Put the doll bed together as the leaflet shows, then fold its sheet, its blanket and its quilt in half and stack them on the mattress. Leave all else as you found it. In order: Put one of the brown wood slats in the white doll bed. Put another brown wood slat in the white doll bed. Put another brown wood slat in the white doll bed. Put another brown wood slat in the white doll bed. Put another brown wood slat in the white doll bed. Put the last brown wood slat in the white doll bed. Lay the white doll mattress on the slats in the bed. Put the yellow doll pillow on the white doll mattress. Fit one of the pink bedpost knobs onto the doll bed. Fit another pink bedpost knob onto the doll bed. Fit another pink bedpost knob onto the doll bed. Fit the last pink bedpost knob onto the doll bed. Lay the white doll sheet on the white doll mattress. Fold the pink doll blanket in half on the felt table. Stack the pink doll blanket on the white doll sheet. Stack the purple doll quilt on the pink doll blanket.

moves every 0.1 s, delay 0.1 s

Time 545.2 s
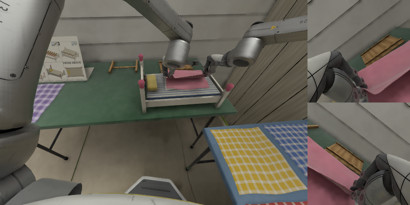C548 R572587384496598521491479597000t517543633i526552635m508552636r488551631e621500288 L520587382500598521509521403000t517457632i526447635m503452634r489450631e462486319 E506548

R499503495t503529486 L499503495t503473487
R499502496t503529486 L499502496t503473487
R499501497t503529486 Lt503473487
Rt503529486 Lt503473487
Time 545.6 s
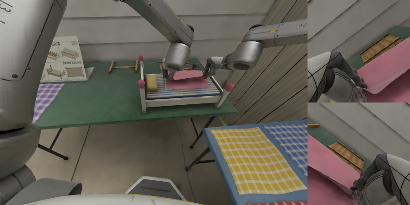C548 R573589382497598521491479597000t517543633i526552635m508552636r488551631e622501288 L520589380500598521509521403000t517457632i526447635m503452634r489450631e463486319 E506548

Rt503529486 Lt503473487
Rt503529486 Lt503473487
Rt503529486 Lt503473487
Rt503529486 Lt503473487
Rt503529486 Lt503473487
Rt503529486 Lt503473487
Rt503529486 Lt503473487
Rt503529486 Lt503473487
Rt503529486 Lt503473487
Rt503529486 Lt503473487
Rt503529486 Lt503473487
Rt503529486 Lt503473487
Rt503529486 Lt503473487
Rt503529486 Lt503473487
Rt503529486 Lt503473487
Rt503529486 Lt503473487
Rt503529486 Lt503473487
Rt503529486 Lt503473487
Rt503529486 Lt503473487
Rt503529486 Lt503473487
Rt503529486 Lt503473487
Rt503529486 Lt503473487
Rt503529486 Lt503473487
Rt503529486 Lt503473487
Rt503529486 Lt503473487
Rt503529486 Lt503473487
Rt503529486 Lt503473487
Rt503529486 Lt503473487
Rt503529486 Lt503473487
Rt503529486 Lt503473487
Rt503529486 Lt503473487
Rt503529486 Lt503473487
Rt503529486 Lt503473487
Rt503529486 Lt503473487
Rt503529486 Lt503473487
Rt503529486 Lt503473487
Rt503529486 Lt503473487
Rt503529486 Lt503473487
Rt503529486 Lt503473487
Rt503529486 Lt503473487
Rt503529486 Lt503473487
Rt503529486 Lt503473487
Rt503529486 Lt503473487
Rt503529486 Lt503473487
Rt503529486 Lt503473487
Rt503529486 Lt503473487
Rt503529486 Lt503473487
Rt503529486 Lt503473487
Rt503529486 Lt503473487
Rt503529486 Lt503473487
Rt503529486 Lt503473487
Rt503529486 Lt503473487
Rt503529486 Lt503473487
Rt503529486 Lt503473487
R499499498t503529486 L499500498t503473487
R499500497t503529486 L499501497t503473487
R499501496499500500500t503529486 L499501497499500500500t503473487
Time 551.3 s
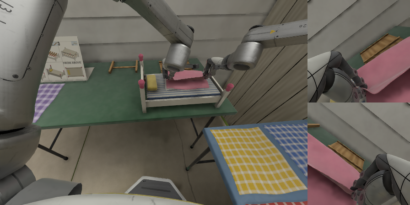C548 R573589382497598521491479597000t517543633i526552635m508552636r488551631e622501288 L520589380500598521509521403000t517457632i526447635m503452634r489450631e463486319 E506548

R499502496t503529486 L499502497t503473487
R499503496499500500500t503529486 L499503496499500499500t503473487
R499503495t503529486 L499503495t503473487
R499503494499500500500t503529486 L499503495499500500500t503473487
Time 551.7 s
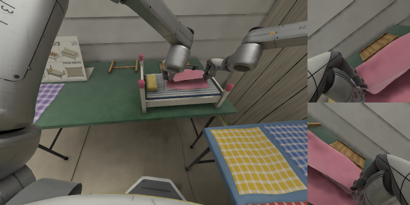C548 R573591381496598519491480598000t517543633i526552635m508552636r488551631e623501287 L520591379500598520509519402000t517457632i526447635m503452634r489450631e463487319 E506548

R499503494t503529486 L499503495t503473487
R499503494499500500500t503529486 L499503495499500500500t503473487
R499503495498500499500t503529486 L499503495498500500500t503473487
R499503495t503529486 L498503496t503473487
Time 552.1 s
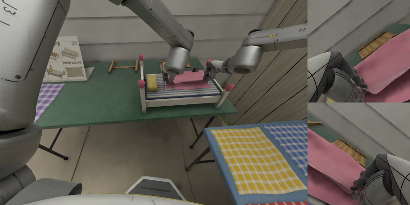C548 R573592379496598518491481598000t517543633i526552635m508552636r488551631e623502287 L520592377500598518509518402000t517457632i526447635m503452634r489450631e463487320 E506548

R498503496499500500500t503529486 L498503497499500499500t503473487
R498503496499500500500t503529486 L499503496499500499500t503473487
R499502496499500500500t503529486 L499502496499500500500t503473487
R499502496498500500500t503529486 L499502496499500500500t503473487
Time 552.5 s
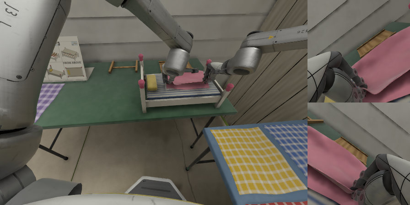C548 R572594377497599516491484598000t517543633i526552635m508552636r488551631e623502287 L520594376501599516509516402000t517457632i526447635m503452634r489450631e463488320 E506548

R499502496t503529486 L499503496499500500500t503473487
R499501497t503529486 L499502497499500500500t503473487
R499501497t503529486 L499501498499500500500t503473487
R499500497499500499500t503529486 L499500498t503473487
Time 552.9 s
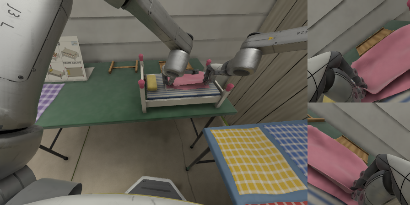C548 R573595376497599514491485599000t517543633i526552635m508552636r488551631e623502287 L520595374500599515509515401000t517457632i526447635m503452634r489450631e463488321 E506548

R499500498t503529486 Lt503473487
R498499499500500500500t503529486 Lt503473487
Rt503529486 Lt503473487
R499499499t503529486 Lt503473487
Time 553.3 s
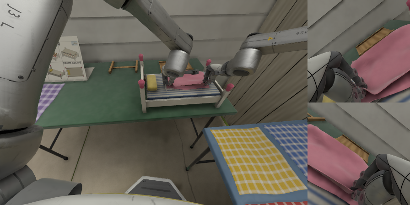C548 R572596375497599514491486599000t517543633i526552635m508552636r488551631e623502287 L520595374500599514509514401000t517457632i526447635m503452634r489450631e463488321 E506548

Rt503529486 Lt503473487
Rt503529486 Lt503473487
Rt503529486 Lt503473487
Rt503529486 Lt503473487
R500499499t503529486 Lt503473487
Rt503529486 Lt503473487
R499499499t503529486 Lt503473487
Rt503529486 Lt503473487
Rt503529486 Lt503473487
Rt503529486 Lt503473487
Rt502523490i495487494m498494496r500505501 Lt501480490i495514493m502502497r500494501
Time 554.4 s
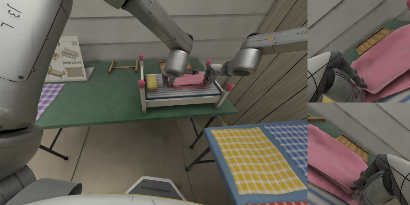C548 R573596376497599514491486599000t517543633i526552635m508552636r488551631e623502287 L520595374500599514509514401000t517457632i526447635m503452634r489450631e463488321 E506548

Rt498500499i501511502m500513501r500517502 Lt498502499i500493500m503485502r500481503
Rt495475502i502531502m500533501r500535502 Lt495526502i500469502m502466503r499465502
Rt495467501i503535500m500538502r500535500 Lt494533503i497463501m501466502r500467500
Ri500522499m499523499r500522498 Lt495528501m501477499r500480498
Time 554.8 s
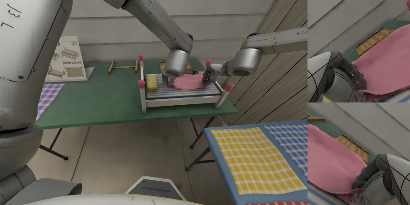C548 R573596376497599514491486599028t515530634i525573638m508575637r488578634e623502287 L520595374500599514509514401027t515471634i528428637m506427637r488422634e463488321 E506548

Rt498488499i500511498m499509498 Lt498512500i498488499m500487499r501491498
Li499496499
Lm500497500
Lt500499500
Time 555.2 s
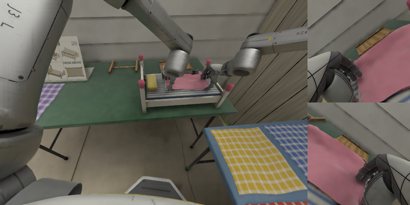C548 R573596376497599514491486599063t512511634i525590636m506591635r488592631e623502287 L520595374500599514509514401065t512490634i525410636m506409636r489408632e463488321 E506548

hold
hold
hold
R499498499
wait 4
L499498499
hold
